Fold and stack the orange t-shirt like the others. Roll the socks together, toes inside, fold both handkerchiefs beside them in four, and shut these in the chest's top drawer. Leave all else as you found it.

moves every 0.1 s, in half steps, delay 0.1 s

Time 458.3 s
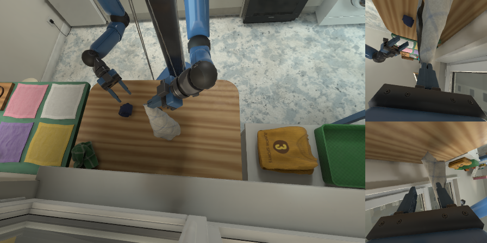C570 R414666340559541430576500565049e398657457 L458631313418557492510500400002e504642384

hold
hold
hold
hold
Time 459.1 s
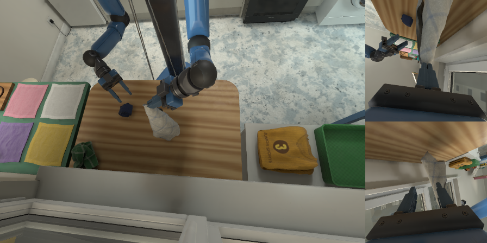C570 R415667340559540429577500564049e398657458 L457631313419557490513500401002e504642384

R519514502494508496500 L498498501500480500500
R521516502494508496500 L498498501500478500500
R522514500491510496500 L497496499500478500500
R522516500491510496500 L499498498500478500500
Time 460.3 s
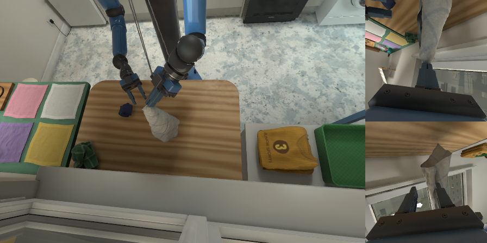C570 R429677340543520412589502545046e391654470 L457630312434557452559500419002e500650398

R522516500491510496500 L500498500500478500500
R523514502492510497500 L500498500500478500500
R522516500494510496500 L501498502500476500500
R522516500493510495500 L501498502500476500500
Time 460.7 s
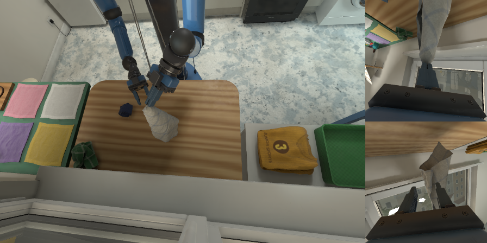C570 R434681340537513408593502538046e387655468 L457629312443557441572500430002e498652403

R521516502491510496500 L501498502500478500500
R521516502491510496500 L503498501500478500500
R519514502493508495500 L503498501500480500500
R516512501494506496497 L500498500500484500500
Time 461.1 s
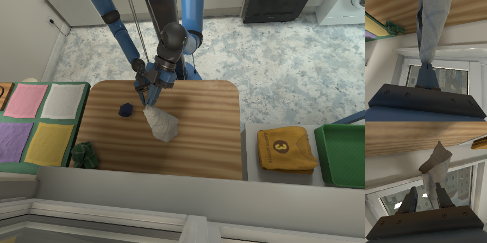C570 R439685340530506405595500530046e384655463 L457629313454557432583500444002e496653406

R512508501496506497500 L500498500499488498500
R507504501 L501500502500492500500
R503502501 L501500502500496500500
hold
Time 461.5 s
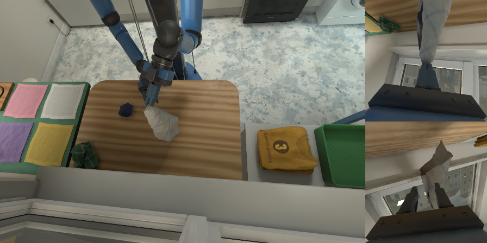C570 R441686340527504404596500527043e384656460 L458629313460557429587500451002e495653408

R500500500498500501500
hold
hold
hold
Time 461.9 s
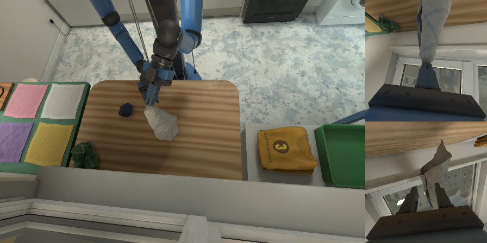C570 R441686340527503404596500527043e384656460 L457629313460557429587500451002e495653408

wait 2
R500498500 L500500500500498500500
R501498497500502500500 L500500500500496500500
R501500493500504500500 L500500500500492500500
R502502490500506500500 L500498500500490500500
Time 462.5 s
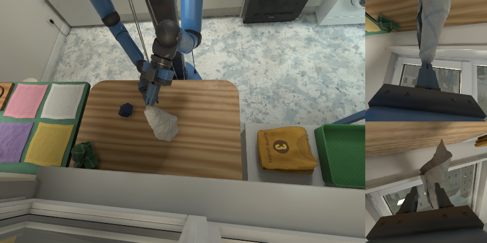C570 R441686340526503403597500526043e385656459 L458629313461557428588500453002e495654408

R501500488500508500500 L500498500500486500500
R501500488500508500500 L499500498500484500500
R501500488500508500500 L500500500500482500500
R502500486500508500500 L500500500500482500500
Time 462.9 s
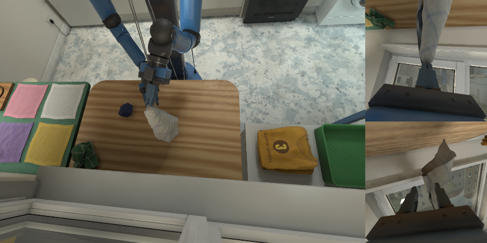C570 R441686337520503402598500520043e386657456 L457629313469558424593500463002e493654409

R502500486500510500500 L500498500500482500500
R501502488502510499500 L500498500500482500500
R501500488502508499500 L500500500500484500500
R500500487500508500497 L500500500500484500500
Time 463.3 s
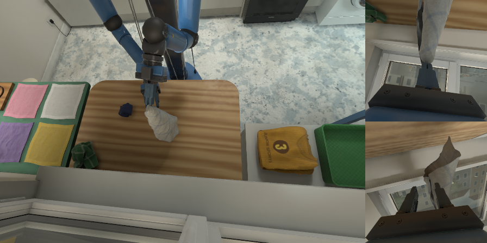C570 R442686334513504401599500513043e388657453 L457629313480558421597500476002e491654409

R502502486500508500500 L500500500500482500500
R502500486500508500500 L501500502500482500500
R500500487500510500500 L499500503500482500500
R501500488500510500500 L500498500500484500500
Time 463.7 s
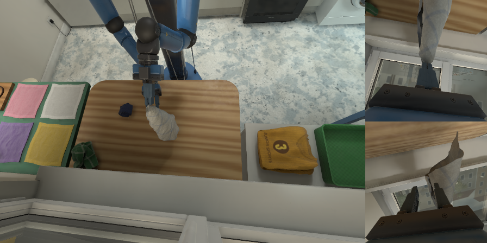C570 R442687331507503400600500507040e390658449 L458629313491558419599500489002e489653409

R502500490500508500500 L500498500499486498500
R500500491500506500500 L501500502499488498500
R501498493 L499500503500490500500
R500500496500502500500
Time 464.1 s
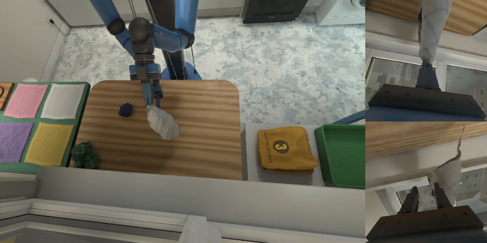C570 R442687329502503400600500502040e393658446 L457629313499557418600500499002e487653409

L500498500500498500500
hold
hold
hold
hold
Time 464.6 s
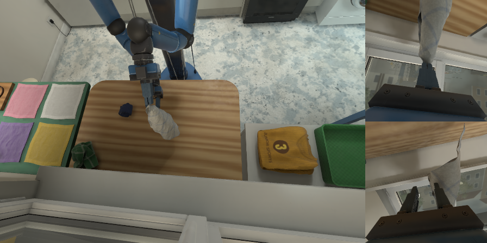C570 R442687328501503400600500501040e393658445 L458629313501557418600500501002e486652409

hold
hold
hold
hold
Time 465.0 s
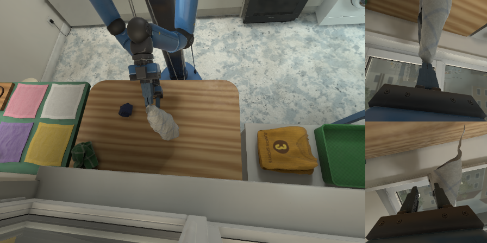C570 R442687329501503400600500501040e393658445 L458629313501557418600500501002e486653409

hold
hold
hold
hold
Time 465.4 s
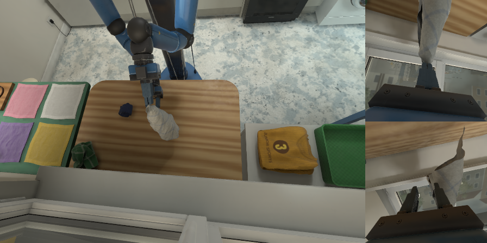C570 R442687329501503400600500501040e393658445 L458629313501557418600500501002e486653409

R501498497
R500500496500498500500
R500500491500496500500
R498500487498494501500
R500500482498492501500
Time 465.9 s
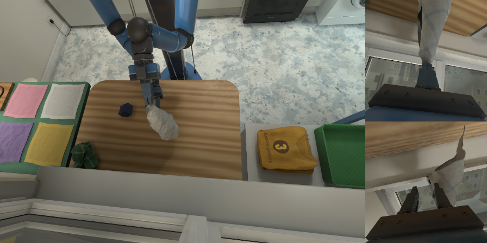C570 R442687327503503400600500503040e394658445 L458629313501557418600500501002e486653409

R499500480497492499500
R499500480497492499500
R499500480498492501497
R499500480498490501500
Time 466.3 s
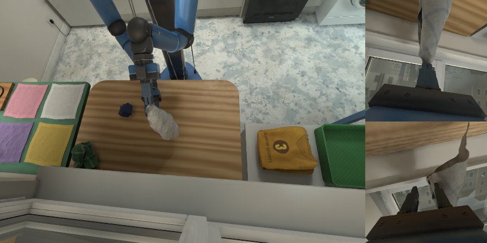C570 R442687323509501400600500509040e395658444 L458629313501557418600500501002e486653409

R499502480497490499497
R499502480499492498500
R500500482500494500500
R501500484
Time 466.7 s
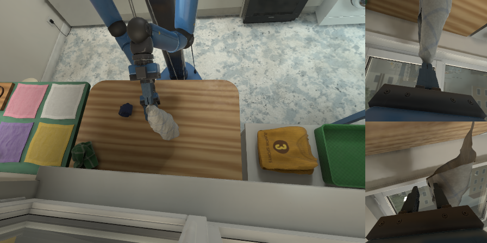C570 R441688319515500401599500515037e396658442 L458629313501557418600500501002e486653409

R502500486 L500500500
R502500486
R502498486
R502498486
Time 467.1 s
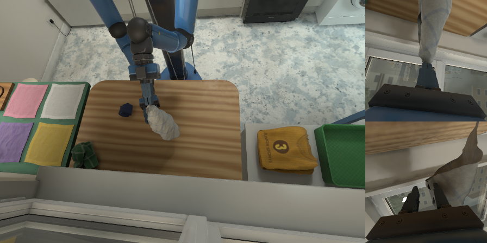C570 R442688315517500401599500517037e397658439 L458629313501557418600500501002e486653409

R504500487
R504500487
R503498485
R502500486
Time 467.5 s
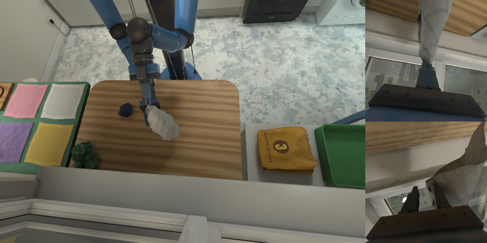C570 R442687312517500401599500517037e399658436 L457629313501557418600500501002e486653409

R502500486
R502500486
R502500486
R503500487
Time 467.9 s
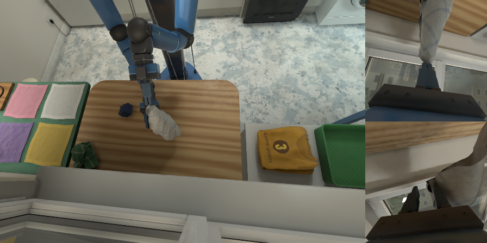C570 R443687309517500401599500517037e400657433 L458629313501557418600500501002e486653409

R502498490
R502500495
R501500497
hold
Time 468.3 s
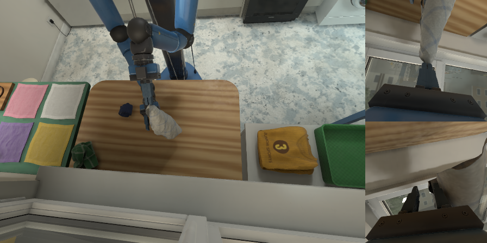C570 R443688307517500401599500517037e401657431 L458629313501557418600500501002e486653409

hold
hold
hold
hold
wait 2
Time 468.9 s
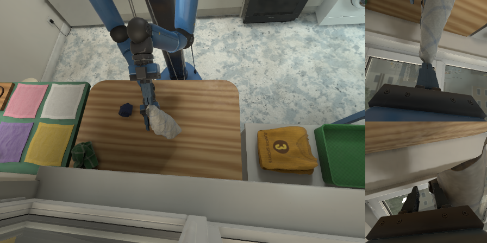C570 R443688306517500401599500517037e401657431 L458629313501557418600500501002e486653409

hold
hold
hold
hold
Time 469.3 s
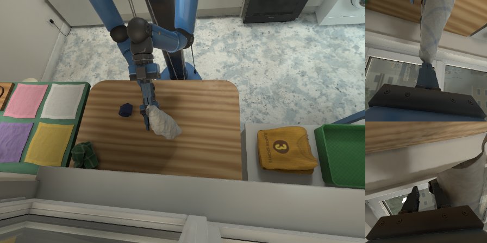C570 R443688306517500401599500517037e401657431 L458629313501557418600500501002e486653409

R501500497
L499500503
R500498496 L498500505
R501498493 L498500510
R502498490 L498500510
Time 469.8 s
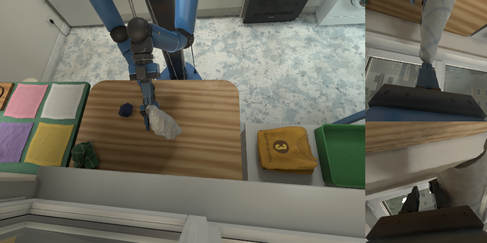C570 R443688306517500401599500517037e401657430 L457629313501557418600500501002e486653409

R503498489 L498502510
R503498489 L499502512
R501498488 L497502513
R501498488 L497502513
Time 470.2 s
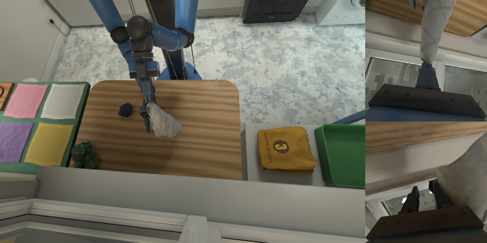C570 R444687303517500401599500517037e402656428 L457629316501557418600500501002e486653411

R502498490 L497500513
R502498490 L498500510
R503498492 L499502507
R502498495 L499502507
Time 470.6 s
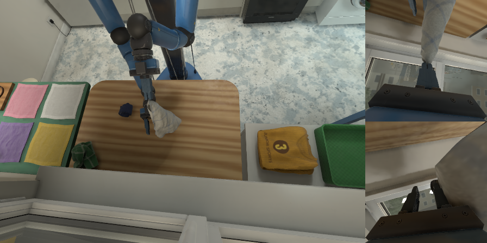C570 R444687301517500401599500517037e403656426 L456630318501557418600500501002e487654412

hold
R499500498
hold
hold
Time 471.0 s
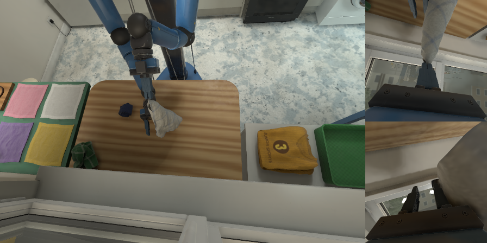C570 R444687300517500401599500517037e403656425 L456630319501557418600500501002e487654413

hold
hold
hold
hold
R498498505 L502498499
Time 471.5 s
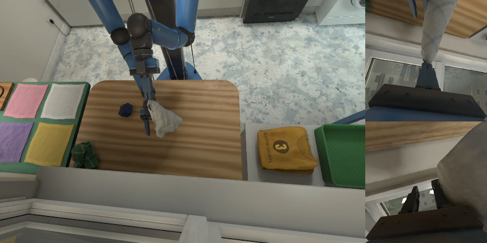C570 R444687300517500401599500517037e404656425 L456630319501557418600500501002e487654413

R495498512 L501498497500502500500
R494500519500498500500 L500498496500504500500
R491500522500496500500 L501498493500506500500
R490498525502494499500 L502498490500508500500
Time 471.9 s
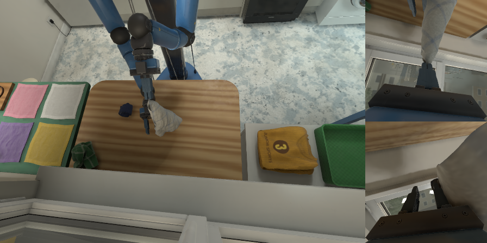C570 R443687302517500402598500517037e402656427 L457630318500557418600500499002e487654413

R488500529503494501500 L502496490500510500500
R487500531501494502500 L502496490498510501500
R488498533500494500500 L502498490498510501500
R488498533502494499500 L503498489500510500500
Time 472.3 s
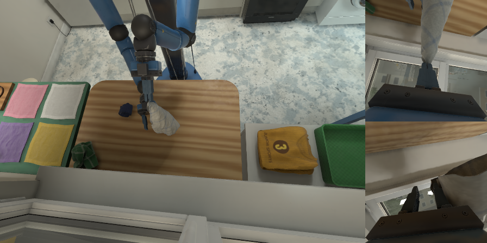C570 R441687308522502402598500522037e399657435 L457629316494557418600500493002e488654412

R488498533503494501500 L502496490500510500500
R488498533503494501500 L502498490500508500500
R487498531500494500500 L501498493500508500500
R489496526500492500500 L500498496500508500500
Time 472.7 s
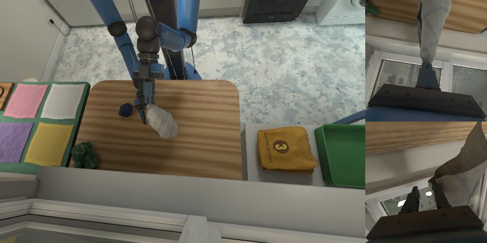C570 R438687316526504404597500526037e395658443 L457629314488557419599500486002e489654410

R491496522503490501500 L501498497500508500500
R491496522503492501500 L501500497500506500500
R490496521501492502500 L500500500500506500500
R491496518501492502500 L501500502500506500500
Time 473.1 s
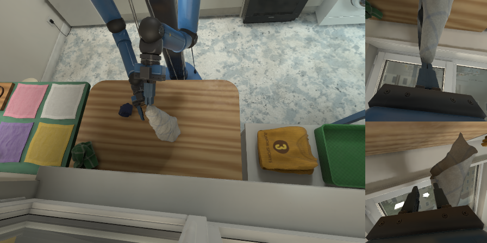C570 R436686321532505405595500532037e393658449 L457629313484557420598500480002e490654410

R491496518502492499500 L500500500500504500500
R490496521502490499500 L500500500500504500500
R488496524503490501500 L500498500500508500500
R489496526503488501503 L500498500500508500500
